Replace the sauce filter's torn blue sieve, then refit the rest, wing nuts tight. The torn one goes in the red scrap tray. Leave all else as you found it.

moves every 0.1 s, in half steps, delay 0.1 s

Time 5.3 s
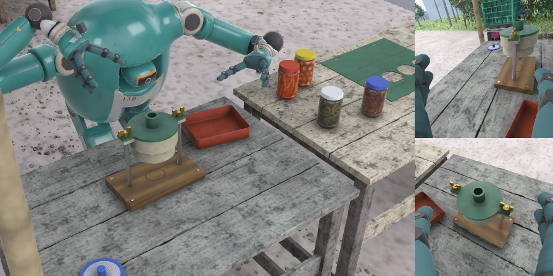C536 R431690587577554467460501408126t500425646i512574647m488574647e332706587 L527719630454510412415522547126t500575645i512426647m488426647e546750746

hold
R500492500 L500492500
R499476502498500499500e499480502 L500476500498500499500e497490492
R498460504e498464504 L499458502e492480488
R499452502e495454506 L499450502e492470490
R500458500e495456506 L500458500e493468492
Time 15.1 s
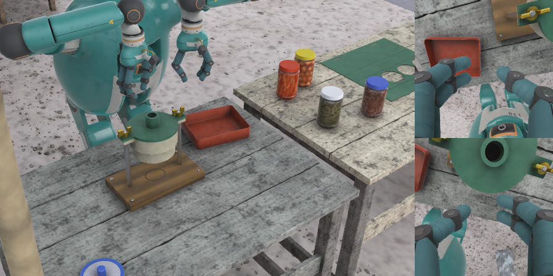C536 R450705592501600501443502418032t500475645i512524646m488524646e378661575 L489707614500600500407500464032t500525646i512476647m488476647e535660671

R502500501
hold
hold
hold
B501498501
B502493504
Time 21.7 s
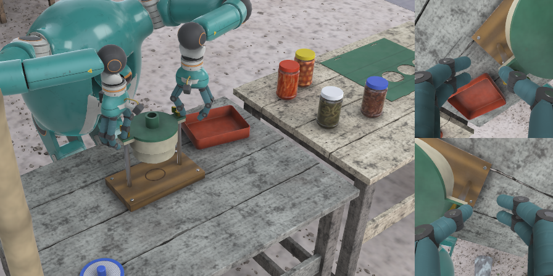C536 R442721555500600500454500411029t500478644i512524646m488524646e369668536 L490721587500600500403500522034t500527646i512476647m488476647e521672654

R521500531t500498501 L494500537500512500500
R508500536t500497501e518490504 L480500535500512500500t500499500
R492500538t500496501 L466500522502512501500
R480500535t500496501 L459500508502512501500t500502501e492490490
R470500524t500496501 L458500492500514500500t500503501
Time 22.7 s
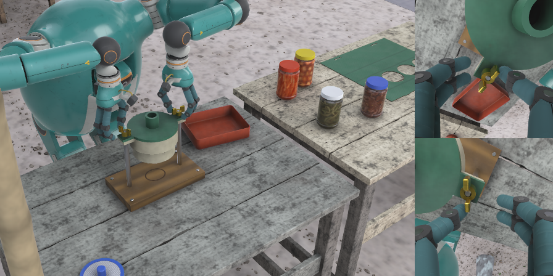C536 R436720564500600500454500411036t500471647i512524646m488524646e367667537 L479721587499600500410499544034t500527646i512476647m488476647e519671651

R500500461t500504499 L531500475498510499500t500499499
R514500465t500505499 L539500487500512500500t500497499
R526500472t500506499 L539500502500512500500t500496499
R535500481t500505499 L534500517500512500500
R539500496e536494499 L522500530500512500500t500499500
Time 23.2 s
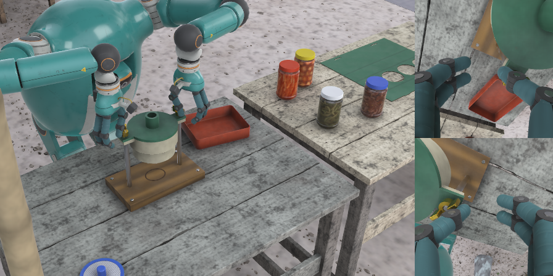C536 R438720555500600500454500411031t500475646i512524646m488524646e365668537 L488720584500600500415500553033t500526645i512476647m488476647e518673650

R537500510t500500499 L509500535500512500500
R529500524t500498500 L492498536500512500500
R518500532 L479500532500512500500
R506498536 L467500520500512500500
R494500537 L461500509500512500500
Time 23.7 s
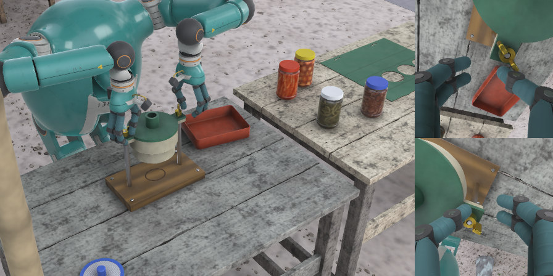C536 R446720560500600500454500411031t500475645i512524646m488524646e375667537 L487720592500600500422500563032t500525645i512476647m488476647e523673657

R482500531 L459500493500512500500e482490477
R470500522 L463500479500512500500
R464500506 L477500468502512501500
R467500496 L490500465502510501500
R489500500 L496500485500506500500
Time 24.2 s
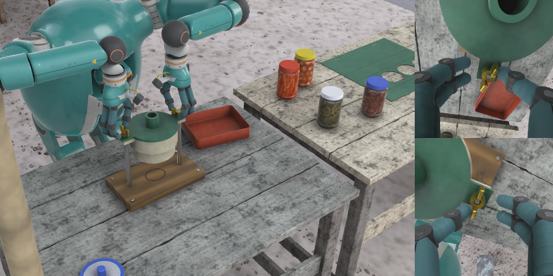C536 R439720565500600500454500411032t500475645i512524646m488524646e371666537 L478720588500600500430499571032t500525645i512476647m488476647e519672651

R512502508 L499502513
R527506508 L505506528
R528510502 L509510528
R519508497 L506508516
hold
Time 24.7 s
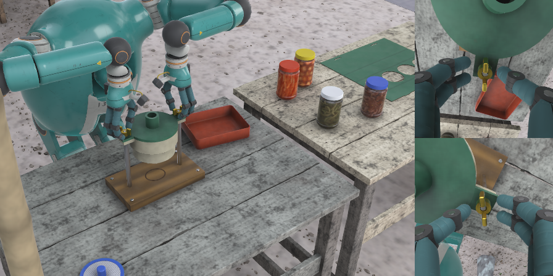C536 R443721566500600500454500411032t500475645i512524646m488524646e374667537 L479722591500600500431500572032t500525645i512476647m488476647e520673652

R500500500
hold
Rt500504500i500496500m500496500 Lt500496500i500504500m500504500
R501500503500496500500t500505500 L498500504t500495500i500505500m500505500
R500500504500494500500i500496500m500496500 L499498506500498500500i500505500m500505500
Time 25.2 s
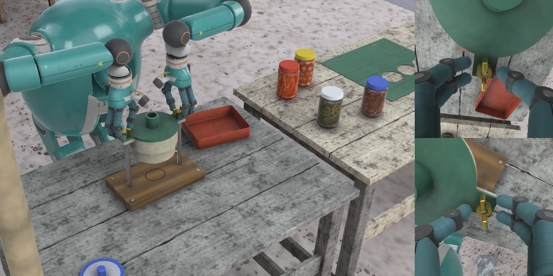C536 R444722566500600500454500411028t500477645i512522646m488522646e375667537 L479722591500600500431500572029t500523645i512478647m488478647e520673653

R501500503500494500500t500505500i500496500m500496500 L500498504t500495500i500505500m500505500
Rt500505500i500496500m500496500 Lt500495500i500505500m500505500
Ri500496500m500496500 Li500505500m500505500
Rt500505500i500496500m500496500 Lt500495500i500505500m500505500
Rt500504500i500496500m500496500 Lt500495500i500505500m500505500
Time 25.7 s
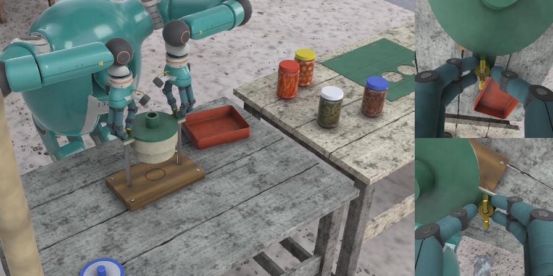C536 R444722566500600500457500409016t500483645i512517646m488517646e375667537 L479722592500600500430500572016t500517645i512484647m488484647e521673653

Rt500502500i500496500m500496500 Lt500501500i500501500m500505500
Rt500499500i500495500m500496500 Lt500501500m500502500
Rt500503499i500499500m500499500 Lt500496499i500504499m500502499
Rt500507498i500498499m500498499 Lt500493498
Lt500495498
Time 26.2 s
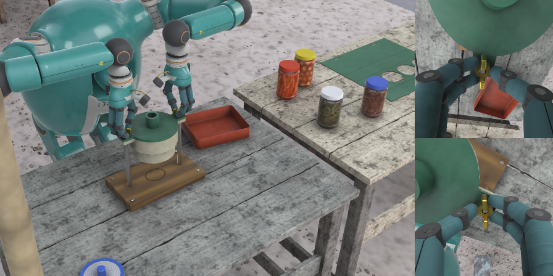C536 R444722566500600500457500410012t500485646i512514647m488514647e375667537 L479722592500600500430500572011t500515646i512486647m488488647e521673653

Ri500496499m500497499
R500498500m500496499 Lt500496499i500504498
R500494500 L500496500
R500490500i500496498 L500490500
R500482500 L500480500
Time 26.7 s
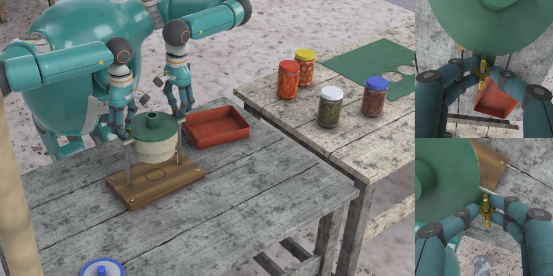C536 R444721567500600500457500410010t500487646i512514647m488514647e375667537 L479721592500600500430500572011t500515646i512486647m488488647e521673653

R500474500 L500474500
R500468500 L500466500m500503499
R500466500 L500466500
R500476500 L500478500
Lt500495498
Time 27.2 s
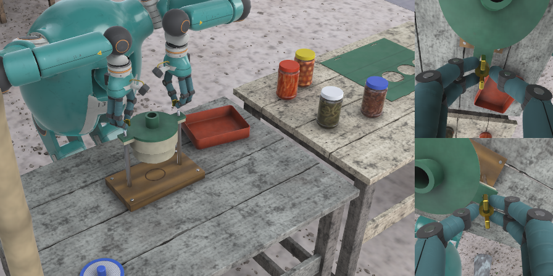C536 R444713567500600500457500410010t500487646i512514646m488514647e375664538 L479714592500600500430500572011t500515646i512486647m488488647e520669653

hold
hold
R489502486 L522500505500492500500
R476502470500498500500 L548502511500484500500
R467504457500496500500e453504501 L572504515500476500500
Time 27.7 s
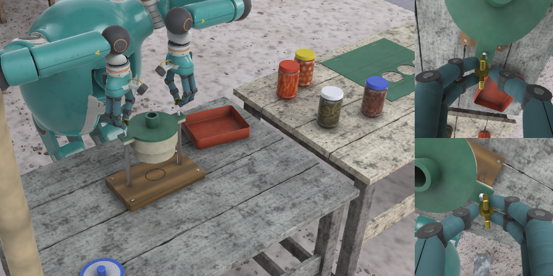C536 R442713564500600500458500409010t500487646i512514646m488514647e374664538 L482713593500600500428500569011t500514646i512486647m488488647e520669654

R459508449500494500500e444504503 L586506519500468500500e530502551
R456518447500494500500 L581514519500464500500
R458532448500492500500 L563520515501464498500
R460548451500490500500 L546530510501462498500
R466558458500488500500 L534534507500462500500
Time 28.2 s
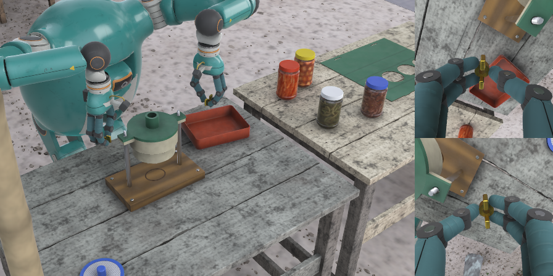C536 R431719550500600500463500407010t500487646i512514646m488514647e359667538 L501717598500600500410500544011t500514646i512486647m488488647e527671666

R475568469499488502500 L525538507500464500500
R482576477497490501500 L524540506500462500500
R489580486498494499500 L522540505500462500500
R491584491500496500500 L520546505500464500500
R495584496 L515562505500466500500e508522510
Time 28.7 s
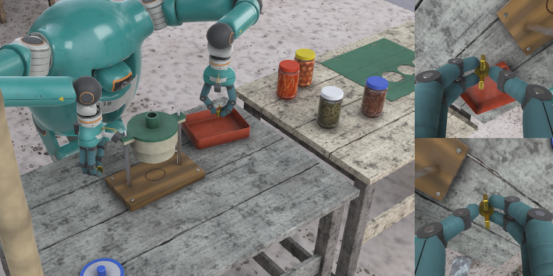C536 R426739544500600500471500404010t500487646i512514646m488514647e352674538 L508728600500600500400500509011t500514646i512486647m488488647e530676670

R499584497e508520493 L515584505498470499500e509530509
R500582500 L510600502498482499500e508540506
R502578501 L504606500500494500500
R500576500 L500612500
R500570500 L498610499
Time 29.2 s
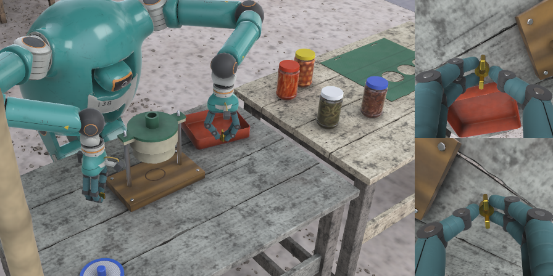C536 R426761543499600500472500404010t500487646i512514646m488514647e355680536 L511753600500600500400500491011t500514646i512486647m488488647e532685671

R500556500 L498592499
R499544502 L499574502
R499530502 L499552502
R500520500 L500530500
L501512498
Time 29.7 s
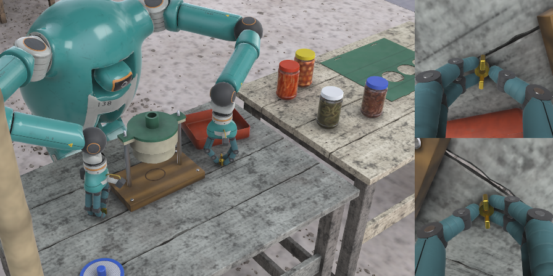C536 R426774543500600500472500404010t500487645i512514646m488514647e358686534 L511774600500600500400500491011t500514646i512486647m488488647e532698670

hold
R499508497500500500500 L500504500i500505499m500504499
hold
R499508497500500500500t500503499i500497499m500497499 Lt500496499i500504499m500503499
R499506497t500501500i500499500m500499500 L500502500t500499500i500501500m500501500
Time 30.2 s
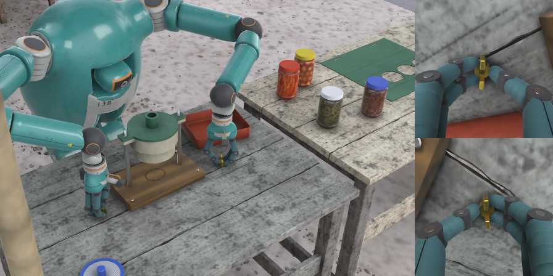C536 R426774543500600500472500404010t500487645i512514646m488514647e357687534 L511774600500600500400500491010t500514645i512486647m488488647e531699670

Rt500499500i500501500m500501500 L500500500t500501500i500499500m500499500
R500502500t500498500i500502500m500503500 L500498500t500502500i500497500m500497500
R500496500t500496500i500504500m500504500 L500494500t500503500i500496500m500496500
R500478500t500495500i500505500m500505500 L500474500t500504500i500495500m500495500e502478501
R500456500t500488500i500512500m500511500 L500450500497500501500t500511500i500489500m500487500
R500438500500498500500i500509500m500509500 L502424501491504505500t500516500i500485500m500483500
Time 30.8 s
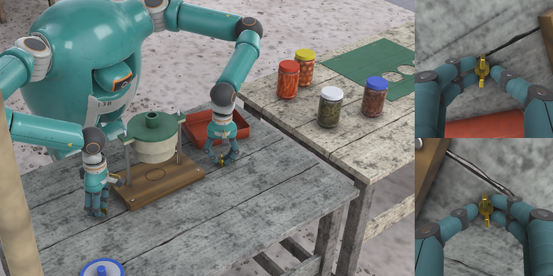C536 R426773543500600500472500404016t500484645i512517647m488517647e357686534 L511773600500600500400500491016t500517646i512483647m488485647e532697670

R500430500500496500500i500506500 L501408503483510508500t500514500
R500432500500494500500 L503400503476514509500
R500434500500492500500 L501396503472516509500m500496500
R502436501500492500500 L497398503471516511500e509460563
R502438501500492500500e497474507 L490400502471516511500
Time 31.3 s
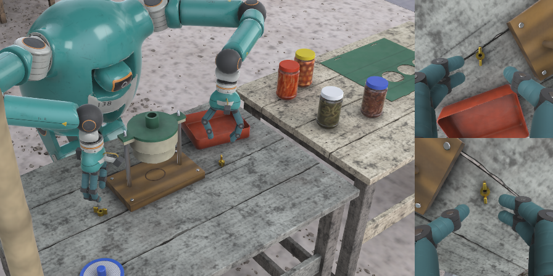C536 R426754543501600500476500403036t500473645i512526647m488526647e353679536 L511747600493598483400494502050t500534646i512468647m488468647e535687682

R502440501502492501500 L478402499470516508500
R500438500502494501500 L467406496468514508500
R500438500499494502500 L456412495468514508500
R501438498499492502500 L446420493468514508500
R503440499500492500500 L433438492469514506500
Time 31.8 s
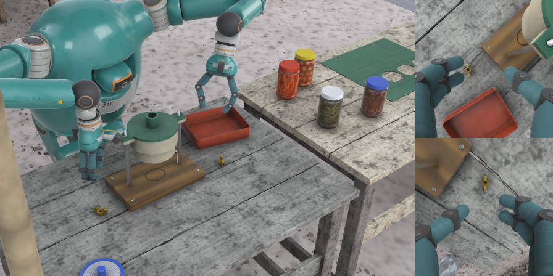C536 R426737543500600500483500401036t500473645i512526647m488526647e351674538 L504720599482588457402490518050t500534646i512467647m488467647e535679695

R502440501500492500500 L421458491467514505500
R500438500500492500500 L411478488467514505500
R500440500500492500500 L405492488467512505500e501508492
R502448501500494500500 L401502486465512504500e500510480
R502460501500496500500 L406506484468512503500e503522469
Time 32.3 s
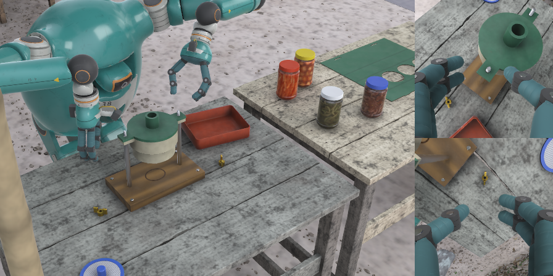C536 R426720543501600500491500400036t500473645i512526647m488526647e352670539 L482710595473571435406494533050t500534646i512467647m488467647e535679697

R500478500 L430520475478508501500e504534453
L457534463488504501500e499538445
L473538457e498538446
L483532459e494530451
L485528465e493524457
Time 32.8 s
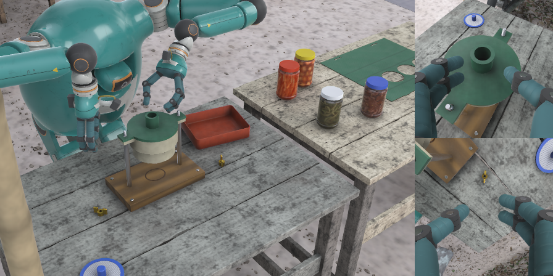C536 R426714544501600500492500400036t500473645i512526647m488526647e352668539 L465715588468558426408500540050t500534646i512467647m488467647e535687684

L487522470e495518467
L494514484
L498504495498500499500
L500500500
hold
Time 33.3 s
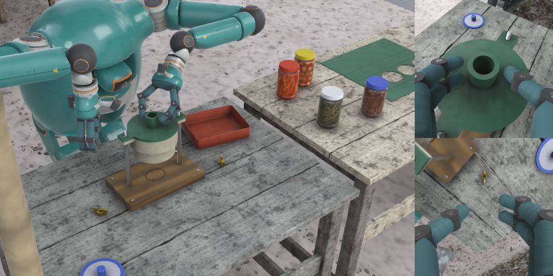C536 R426715544500600500492500400036t500473645i512526647m488526647e352668539 L462720581468558425408500539050t500534646i512467647m488467647e534691677

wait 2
Lt500494500i500506500m500505500
hold
Lt500494500i500506500m500505500
Lt500494500i500506500m500506500
Lt500494500i500506500m500505500
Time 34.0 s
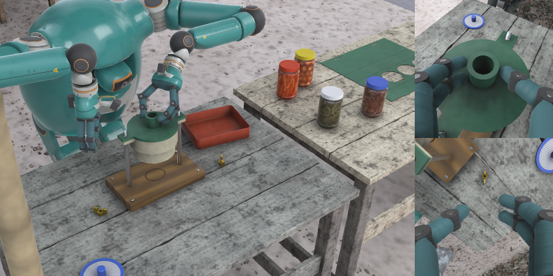C536 R426715544501600500492500400036t500473645i512526647m488526647e352668539 L462720581468558425408500539040t500529646i512472647m488471647e534691677

Lt500494500i500501500m500505500
Lt500499500m500506500
Lt500500499i500500499m500506500
Lt500495498i500506498m500502499
Lt500490497i500508498m500504498
Lt500487496i500509498m500505497
Lt500489497m500506498
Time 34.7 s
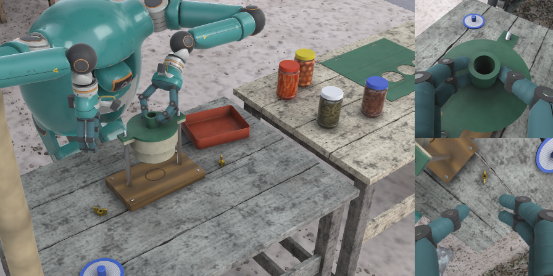C536 R426715544501600500492500400036t500473645i512526647m488526647e352668539 L462720581468558425408500540032t500525646i512475647m488477647e534691677

L500492500
L500480500
L500466500
L499460502
L501456503
L500454500
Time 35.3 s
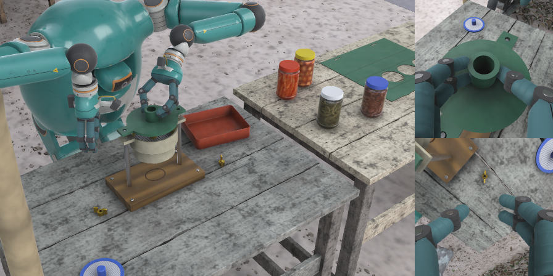C536 R426715544501600500492500400036t500473645i512526647m488526647e352668539 L462714581468558425408500539031t500524645i512475647m488477646e534688677

L500464500
hold
hold
L500500500
hold
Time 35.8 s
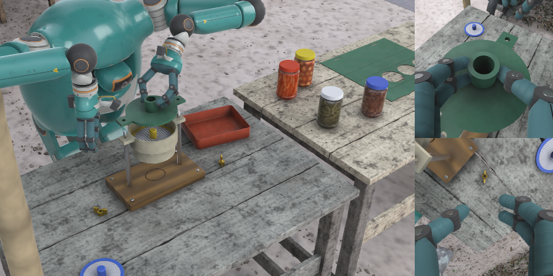C536 R426715544501600500492500400036t500473645i512526647m488526647e352668539 L462707581468558425408500539031t500524645i512475647m488477646e533684677

R507496508500498500500 L510498493500498500500
R521490521 L529496485500496500500e500490509
R538486537500498500500 L554496474500494500500e502494514
R554484551500496500500e562484493 L575496459500490500500e503502512
R564486562500496500500e575482494 L589500453502490501500e503508508
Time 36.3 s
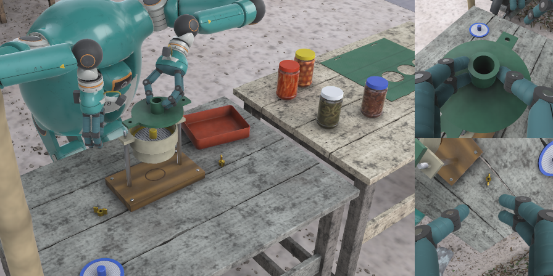C536 R430713548501600500494500400036t500473645i512526647m488526647e357667538 L468707578470558424407500537031t500524645i512475647m488477646e534683679

R569492566500496500500e582484498 L592498452500490500500e502506505
R568498568500496500500 L593502450500488500500e501508498
R570498569500496500500 L595502451498488499500e498508490
R568502568500496500500 L587514454498488499500
R569510571500494500500 L578538458500488500500
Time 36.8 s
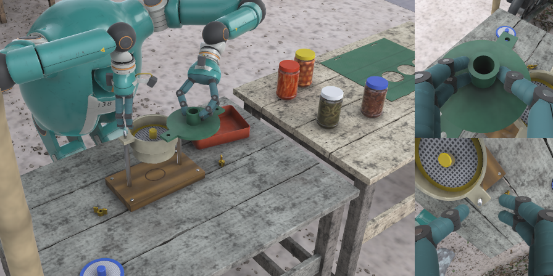C536 R448711566500600499498499400036t500473645i512526647m488526647e380663538 L494707565477559422404500528031t500524645i512475647m488477646e534685679

R558526557501494498500 L555564470500488500500
R540550538 L528590486498488499500
R518558519501498498500 L506604496498488499500e501548503
R506550507 L498606499498488499500e499552502
R501530503 L497604501497488501500e496558498
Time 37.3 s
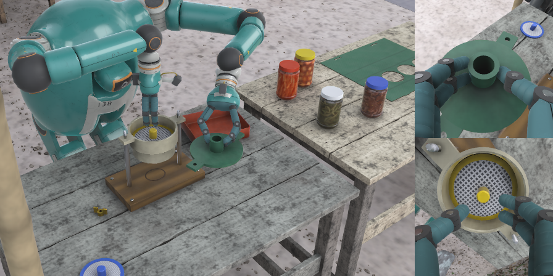C536 R461720579500600500502500400036t500473645i512526647m488526647e397666541 L507727558486559420401500517031t500524645i512475647m488477646e534695677

R500514500 L497608501497488501500
L497604501498490499500
L497600501498492499500
R498500499 L500588500
L500580500e485550500
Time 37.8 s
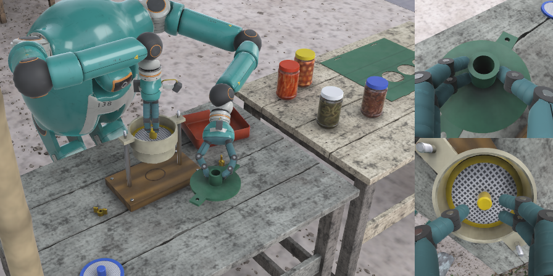C536 R461724579500600500502500400036t500473645i512526647m488526647e397668540 L506755558494557418400500507031t500524645i512475647m488477646e532714677

L500562500500498500500e487534499
L500540500
L502522501
hold
hold
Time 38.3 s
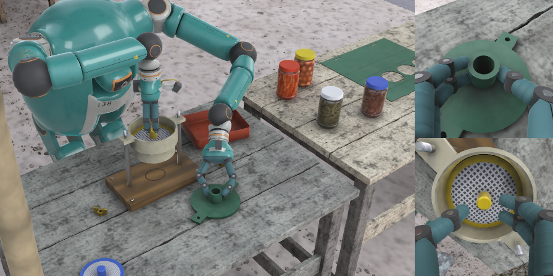C536 R461724579501600500502500400036t500473645i512526647m488526647e397667540 L507770558495557418400500506031t500524645i512475647m488477646e529723677

R501512503t500504500i500496500m500496500 Lt500493498i500507498m500505499
R500522504t500505500i500495500m500495500 L499500502t500498500i500502500m500502500
R500526504i500495500m500495500 Lt500501500i500499500m500499500
R499526502t500505500i500495500m500495500 L500498504t500502500i500498500m500498500
R500520500t500505500i500495500m500495500 L501492512t500503500i500497500m500496500
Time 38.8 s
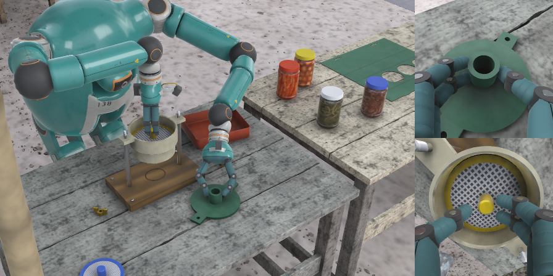C536 R461728580500600500502500400028t500477645i512522647m488522647e398669540 L506770559495557418400500506033t500525646i512474647m488476647e529723677

R500512500t500505500i500495500m500495500 L502486521t500504500i500496500m500495500
Rt500505500i500495500m500495500 L503478532t500505500i500496500
R500502500t500505500i500495500m500495500 L504470539i500498500m500497500
Rt500505500i500495500m500495500 L503452537509500500500
Rt500501499i500499499m500498499 L503440532520500500500e522420501
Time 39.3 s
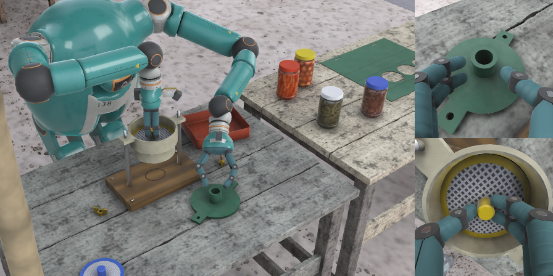C536 R461731580500600500502500400015t500484646i512516647m488516647e398671540 L507765565495557418400500506043t500531646i512470647m488471647e531721684

Rt500504498i500497498m500496498 L503430519529500500500e516404479
R500498500t500505498i500496498m500495498 L501432507536498499500
R500490500t500506498 L499430502538498498500
R500478500 L499434506538500498500
R500466500 L499436513536500499500
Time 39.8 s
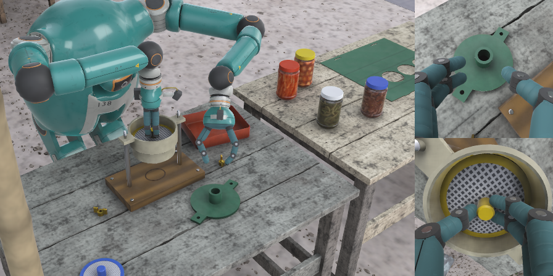C536 R461730580500600500502500400014t500484645i512515646m488515647e398671540 L507748570497576436400499505045t500531646i512470647m488470647e534699678

R500458500 L498438519536498499500
R500450500 L499440526536498499500
R500444500 L499442530537498497500
R502450501 L500444535537498497500
R500466500 L499446537537498497500e479450469
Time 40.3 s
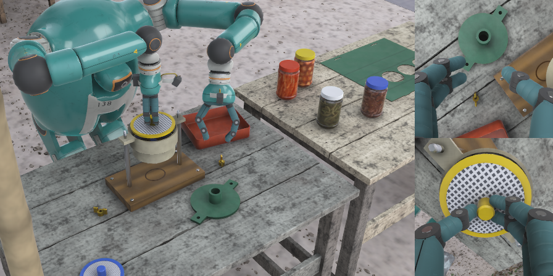C536 R461718580501600500502500400013t500484645i512515646m488515647e397665541 L507731577498593464400499503045t500531646i512470647m488470647e531684668

R501482498e498486505 L501448538536498499500e477448474
L501450536534498498500e476458470
R502498501500500500500 L500456529528498497500
L501474522521498498500
R500500500 L501486512512500499500
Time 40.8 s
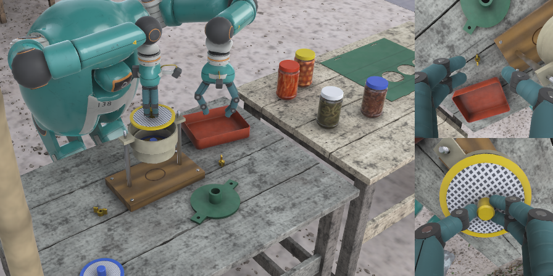C536 R461713580501600500502500400013t500484645i512515646m488515647e397663542 L507718586499600493400499502045t500531646i512470647m488470647e525672661

L501496503
hold
hold
R501482494 Lt500495500i500505500m500504500
R502466481 Lt500494500i500506500m500505500
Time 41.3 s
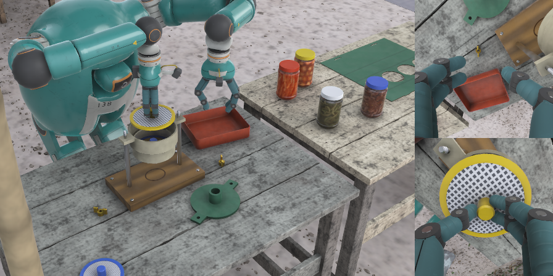C536 R461714580500600500502500400013t500484645i512515646m488515647e397663542 L507716589500600500400500501045t500531646i512470647m488470647e524671660

R505472450 Lt500494500i500506500m500505500
R506488419 L496500498t500497499i500502499m500502499
R507498402 L480494495t500494498i500505499m500504499
R509502399 L462484492t500499500i500501500m500502500
R509508399e488512492 L441480489
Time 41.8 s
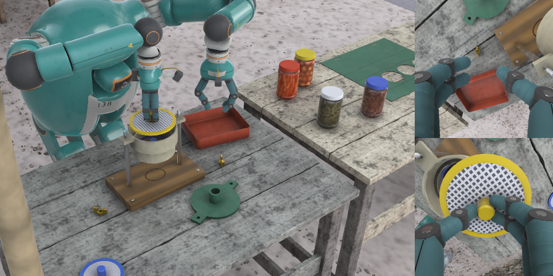C536 R463708564500600500502500400013t500484645i512515646m488515647e393664541 L505715588500600500400500501031t500524645i512476646m488476646e524671659

R509520403e494514493 L425482486
R508544418e500524491 L413486483
R505572436e499534488 L410492481
R504588453e498542486 L408498480
R503594464e499542488 L408504480
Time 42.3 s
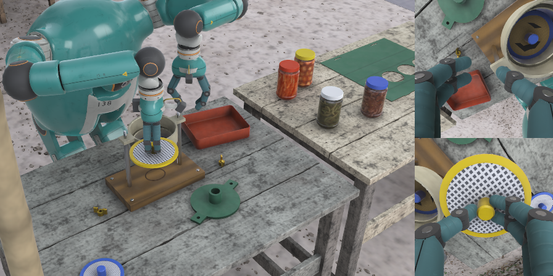C536 R466718540500600500502500400013t500484645i512515646m488515647e391670538 L485711584500600500400500501030t500524646i512477647m488477646e516667650

R503596473e500538491 L417514484
R503600475 L427530487
R504598477 L446546489
R502598481500500500500 L464562492
R500596485 L482566496
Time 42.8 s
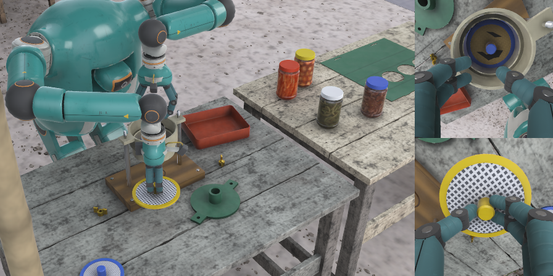C536 R467744532500600500502500400013t500484645i512515646m488515647e392682536 L464717579500600500400500501030t500524646i512477647m488477646e507668639

R500590491 L495562498
R500578496 L500552500
R500568500e508528501 L501542503e505516498
R499550502 L500522500
R500530500
